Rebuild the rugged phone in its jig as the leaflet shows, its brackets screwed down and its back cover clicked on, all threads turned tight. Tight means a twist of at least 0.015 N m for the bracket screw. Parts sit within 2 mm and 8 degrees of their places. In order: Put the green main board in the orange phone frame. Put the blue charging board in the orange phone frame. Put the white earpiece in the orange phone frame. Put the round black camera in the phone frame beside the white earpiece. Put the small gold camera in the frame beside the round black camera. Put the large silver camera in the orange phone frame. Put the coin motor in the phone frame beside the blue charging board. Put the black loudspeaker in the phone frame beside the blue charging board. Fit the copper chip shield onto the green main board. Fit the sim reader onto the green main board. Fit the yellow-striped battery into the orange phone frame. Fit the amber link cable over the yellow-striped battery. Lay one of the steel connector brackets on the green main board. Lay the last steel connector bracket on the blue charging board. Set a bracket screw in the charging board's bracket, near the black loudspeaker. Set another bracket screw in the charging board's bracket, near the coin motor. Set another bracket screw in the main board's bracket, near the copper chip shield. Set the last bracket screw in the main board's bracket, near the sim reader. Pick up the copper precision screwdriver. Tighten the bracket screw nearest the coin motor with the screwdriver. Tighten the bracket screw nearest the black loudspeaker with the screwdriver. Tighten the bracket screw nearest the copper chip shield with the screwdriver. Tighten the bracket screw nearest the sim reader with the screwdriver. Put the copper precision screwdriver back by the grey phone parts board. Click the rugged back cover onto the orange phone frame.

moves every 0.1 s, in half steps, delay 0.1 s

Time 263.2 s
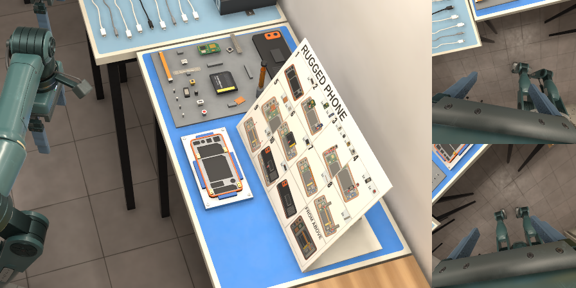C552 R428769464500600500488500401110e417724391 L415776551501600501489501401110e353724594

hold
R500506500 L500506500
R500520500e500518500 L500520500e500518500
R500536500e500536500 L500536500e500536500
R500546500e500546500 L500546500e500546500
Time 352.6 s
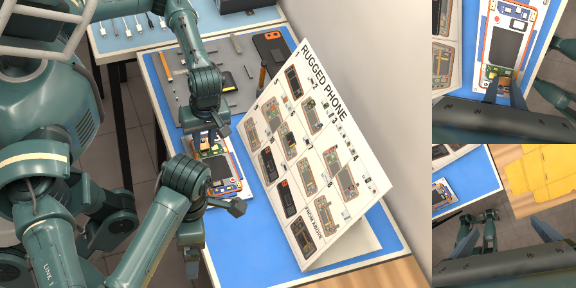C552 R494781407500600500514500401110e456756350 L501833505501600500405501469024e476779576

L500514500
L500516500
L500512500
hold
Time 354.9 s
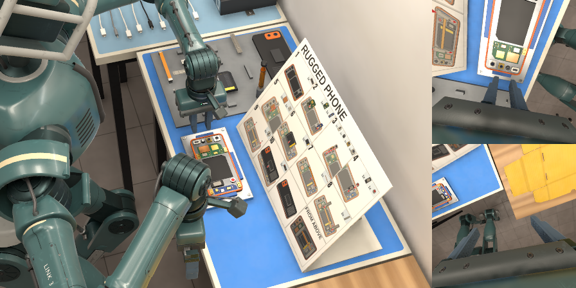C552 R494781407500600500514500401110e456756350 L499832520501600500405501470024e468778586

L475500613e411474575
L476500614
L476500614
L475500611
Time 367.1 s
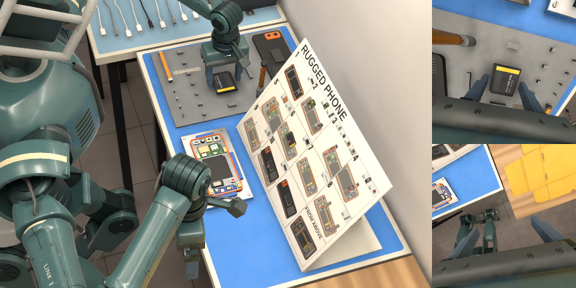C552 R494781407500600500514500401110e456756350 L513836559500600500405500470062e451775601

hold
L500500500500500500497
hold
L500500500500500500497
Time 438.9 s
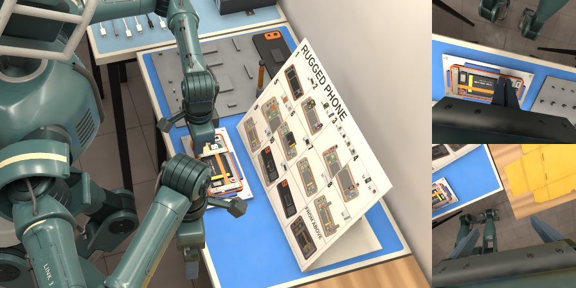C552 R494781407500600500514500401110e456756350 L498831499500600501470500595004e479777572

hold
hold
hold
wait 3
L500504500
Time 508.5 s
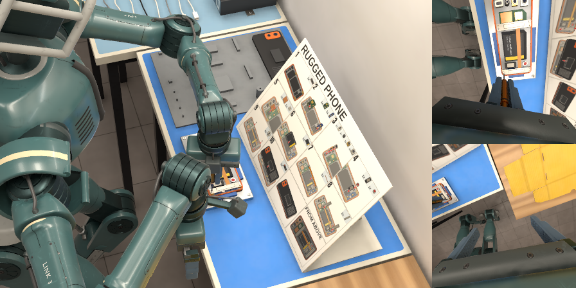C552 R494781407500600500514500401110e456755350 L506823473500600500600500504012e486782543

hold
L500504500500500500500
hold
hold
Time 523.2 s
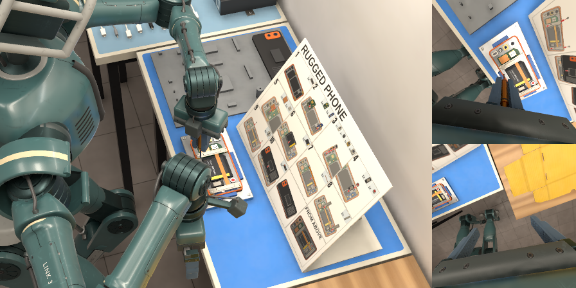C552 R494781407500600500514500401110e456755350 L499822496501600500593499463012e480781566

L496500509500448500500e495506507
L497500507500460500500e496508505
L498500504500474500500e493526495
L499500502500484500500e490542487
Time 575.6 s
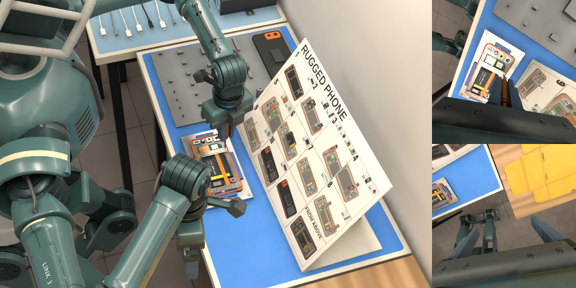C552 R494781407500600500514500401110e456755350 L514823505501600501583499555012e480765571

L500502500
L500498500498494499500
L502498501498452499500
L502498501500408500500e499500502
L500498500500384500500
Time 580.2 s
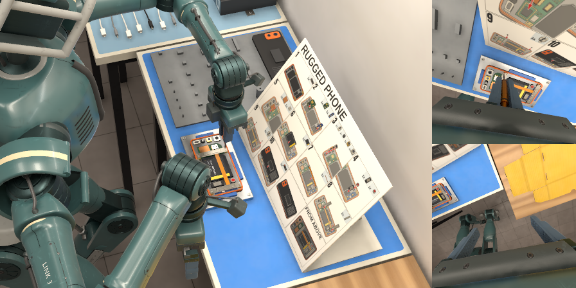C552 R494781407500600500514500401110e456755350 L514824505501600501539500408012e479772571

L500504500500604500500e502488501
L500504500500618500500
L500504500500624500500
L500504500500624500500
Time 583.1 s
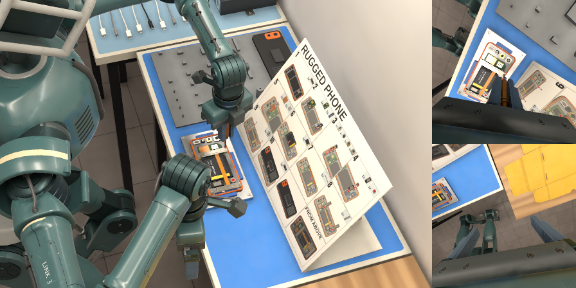C552 R494781407500600500514500401110e456755349 L514823504501600501575499566012e480765571

L500500500500380500500e500500500
L498500499500378500500
L500500500500378500500
L500500500500378500500
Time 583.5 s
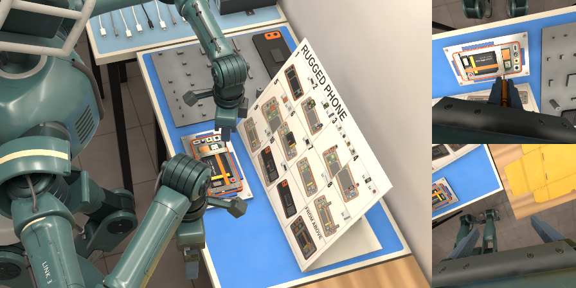C552 R494781407500600500514500401110e456755349 L514823505501600501486499599012e480766571

L499500502500380500500
L499500502500380500500e500502500
L500500500500380500500
L500500500500378500500
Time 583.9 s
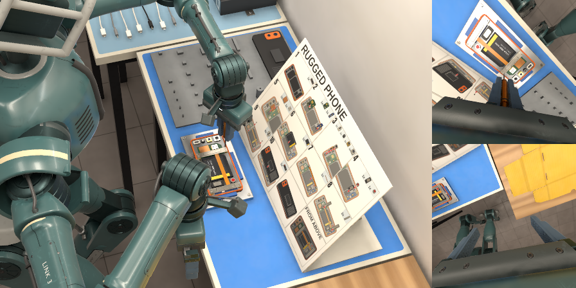C552 R494781407500600500514500401110e456755349 L514823505501600501421500561012e480768572

L500500500500378500500
L498500499500378500500
L498500499500378500500e502502496
L500500500500378500500
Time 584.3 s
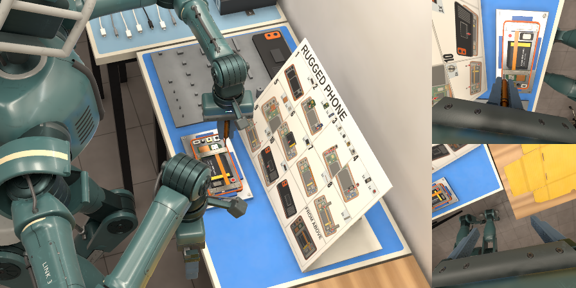C552 R494781407500600500514500401110e456755350 L514823505501600501403501477012e480770572

L500500500500378500500
L500500500500380500500
L501500498500380500500
L501500498500380500500
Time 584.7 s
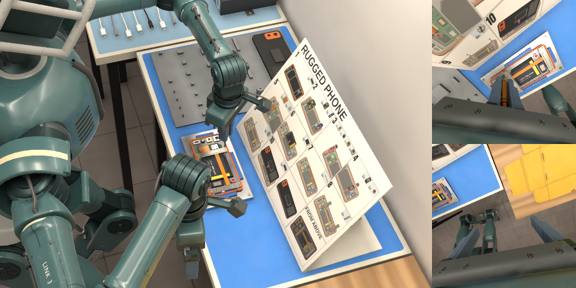C552 R494781407500600500514500401110e456755350 L514823505501600501458501409012e479771571

L500500500500380500500e497508501
L500500500500378500500
L500500500500380500500
L500500500500378500500e498510499
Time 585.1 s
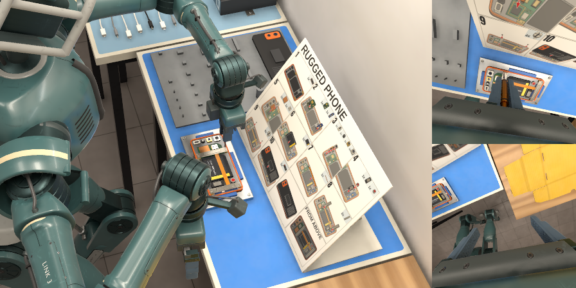C552 R494781407500600500514500401110e456755349 L514823505500600501554501416012e479774571

L500500500500380500500
L500500500500378500500
L500500500500386500500
L500504500500428500500e501504498
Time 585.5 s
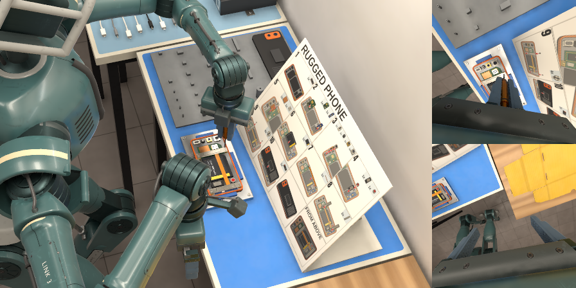C552 R494781407500600500514500401110e456755349 L514823505500600500599500488012e479777570

L501508498
hold
L500506500
hold
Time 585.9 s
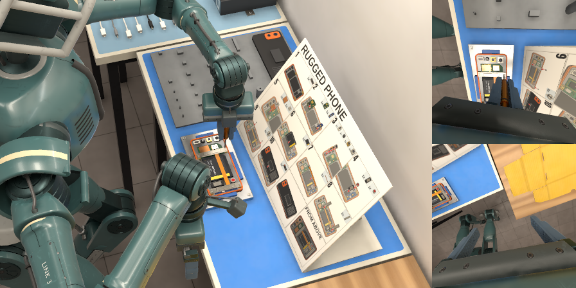C552 R494781407500600500514500401110e456755349 L514823505500600500600500510012e479777570

hold
L500506500500550500500
L500506500500600500500
L500506500500620500500
L500506500500622500500e500486504
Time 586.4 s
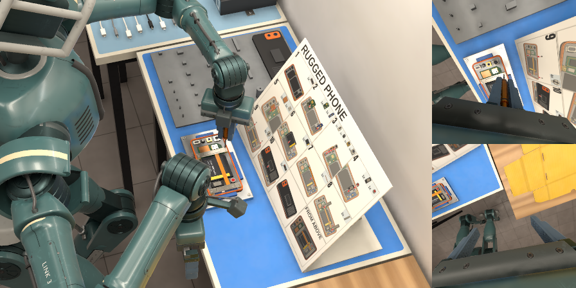C552 R494781407500600500514500401110e456755349 L514823505500600501594500465012e479776570

L500506500500624500500
L500506500500622500500
L500506500499622502500
L500506500499620502500e501488503
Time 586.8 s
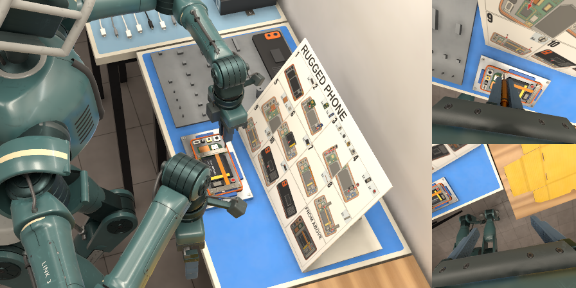C552 R494781407500600500514500401110e456755349 L514823505501600501532501405012e479774571

L500506500500592500500
L500506500500562500500
L500506500500546500500
L500506500500542500500
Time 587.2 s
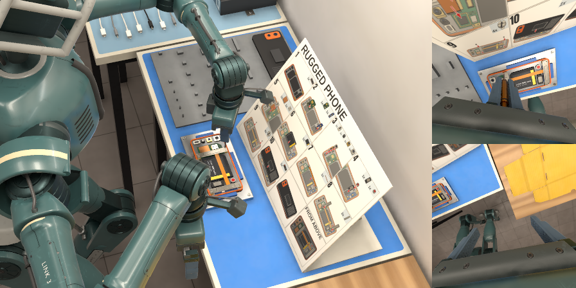C552 R494781407500600500514500401110e456755349 L514823505500600501474501403012e480772571

L499506502500542500500
L499506502500548500500
L499506502500574500500
L500506500500604500500e503488499
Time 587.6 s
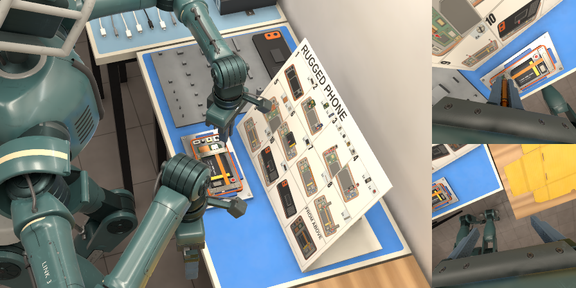C552 R494781407500600500514500401110e456755349 L514823505501600501443501418012e479771571

L500506500500620500500
L499506502500618500500
L499506502500592500500
L500506500502562501500
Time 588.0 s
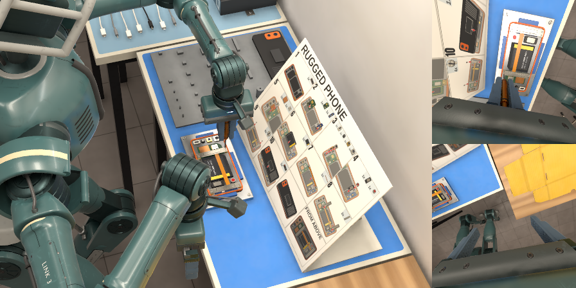C552 R494781407500600500514500401110e456755349 L514824505501600500400501490012e480769572

L500504500502546501500
L500504500500542500500
L499504502500542500500
L499504502500548500500
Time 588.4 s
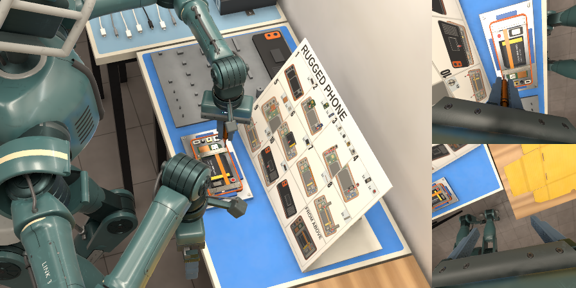C552 R494781407500600500514500401110e456755349 L514824505501600501402501522012e480769571

L500504500500576500500e499492502
L500504500500598500500
L500504500500588500500
R500500500 L500500500500496500500
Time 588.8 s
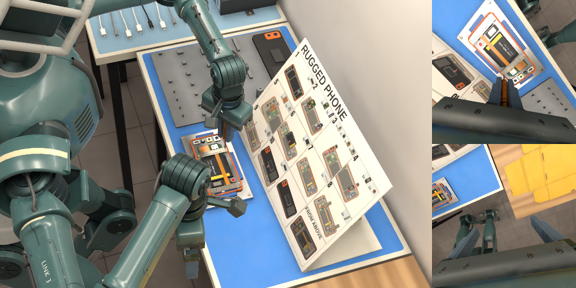C552 R494781407500600500514500401110e455754349 L514824505501600501426501567012e480767571

hold
hold
hold
hold
L500502500500516500500
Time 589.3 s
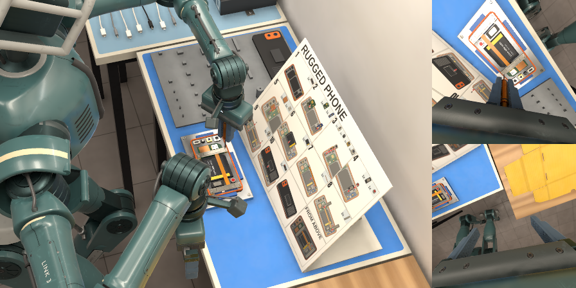C552 R494781407500600500514500401110e455754349 L514824505501600501420501560012e480768571

L502504501499530502500
L502504501499522502500
hold
L500504500500502500500
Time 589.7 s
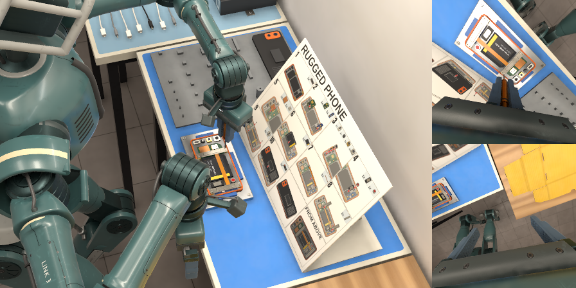C552 R494781407500600500514500401110e455754349 L514824505500600500429500570012e480768571

hold
hold
L500504500500518500500
L500504500500532500500
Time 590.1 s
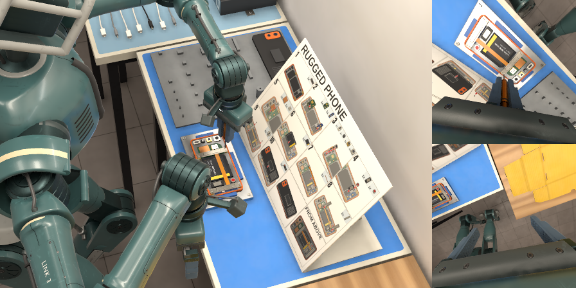C552 R494781407500600500514500401110e455754349 L514824505500600500430500572012e480768571

L500504500500524500500
hold
hold
L500496500
L499490502
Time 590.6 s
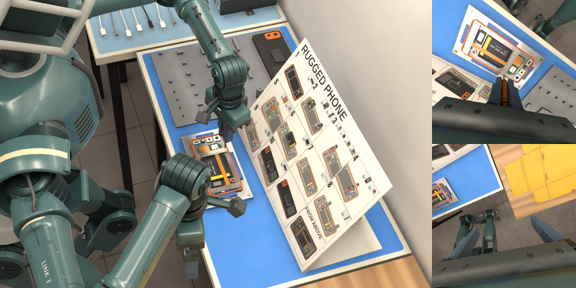C552 R494781407500600500514500401110e455754349 L514824505500600500441500580012e480768571

L501486507500498500500
L502490516500494500500
L501494538500486500500e483492530
L500496561500476500500e471492546
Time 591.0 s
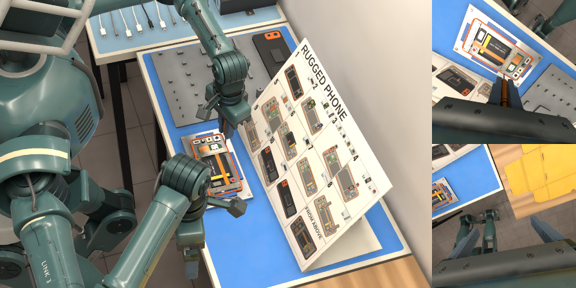C552 R494781407500600500514500401110e455754349 L514822507500600500438500579012e478766575

L499496587500466500500e458492562
L499496607500458500500e445494572
L499494617502454501500e438490571
L499494622502452501500
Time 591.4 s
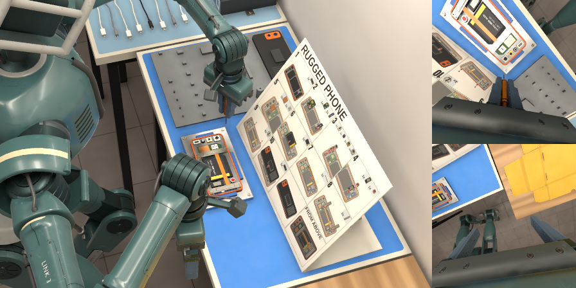C552 R494781407500600500514500401110e455754349 L514821524501600500422501563012e471765585

L502494621502452501500
L509494620500448500500
L529494593500444500500
L553494564500440500500
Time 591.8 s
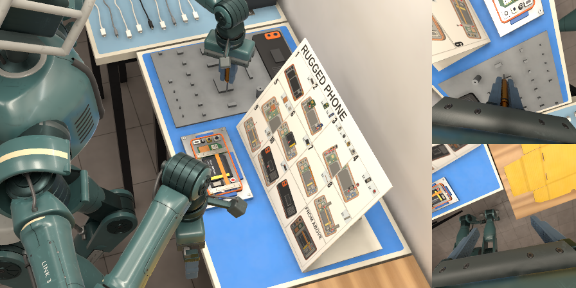C552 R494781407500600500514500401110e455754349 L515820550500600500405500531012e458764598

L567494516502448501500
L571494478502460501500
L564496464501470498500
L549498469501478498500e541496461
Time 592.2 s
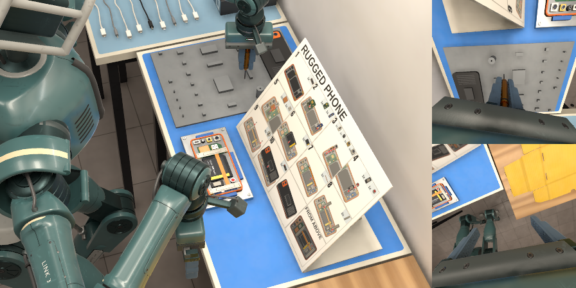C552 R494781407500600500514500401110e455754349 L528818555499600500400499493012e463764593

L533502479501486498500e527496473
L518504488500492500500e516498483
L509504495500496500500
hold
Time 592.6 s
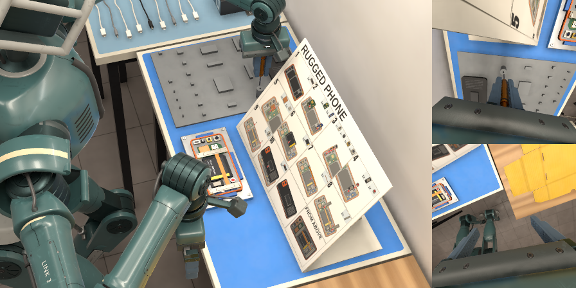C552 R494781407500600500514500401110e455754349 L535818551500600501402500481012e470764586

hold
hold
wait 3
L498504499
L498508499
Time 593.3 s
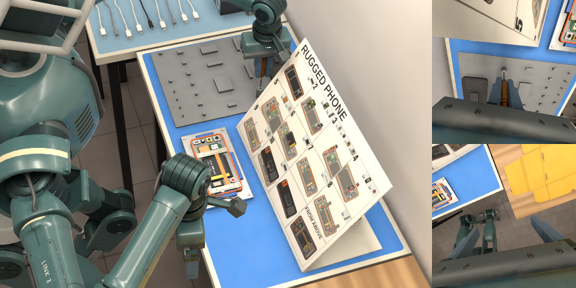C552 R494781407500600500514500401110e455754349 L536819550500600501402500481012e470764586

L500510500
L500508500
L500506500
hold
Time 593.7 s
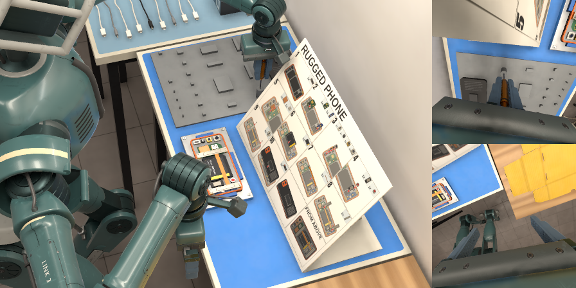C552 R494781407500600500514500401110e455754349 L536821550500600501402500481012e470765586

hold
hold
L500508500
L500518500
L500528500
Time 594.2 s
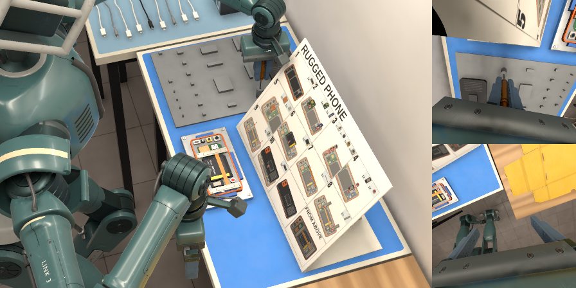C552 R494781407500600500514500401110e455754349 L536823550500600501402500481012e470766586

L500530500
L500526500
L500516500498500499528
hold
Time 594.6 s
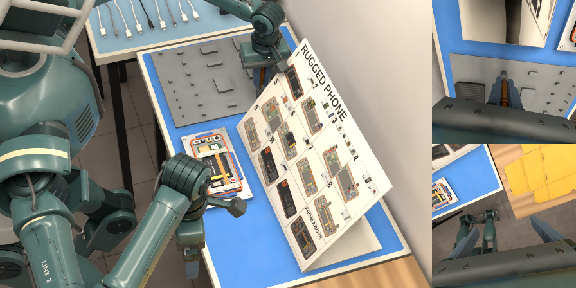C552 R494781407500600500514500401110e455754349 L536828550500600501402500481012e470768586

hold
hold
hold
hold
